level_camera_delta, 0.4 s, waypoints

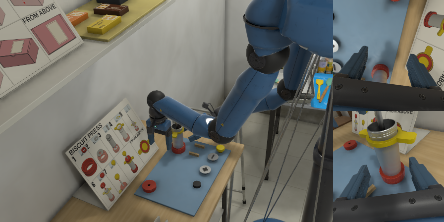R 17 1074 1349, -90 31 -31, -32 0 95, 76. L -106 1012 1212, -1 100 -2, -87 0 49, 76. Base. Camera 1165, -4 57 82, 100 8 0

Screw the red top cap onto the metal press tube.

R500500500 L460556421503410500500 B501500500
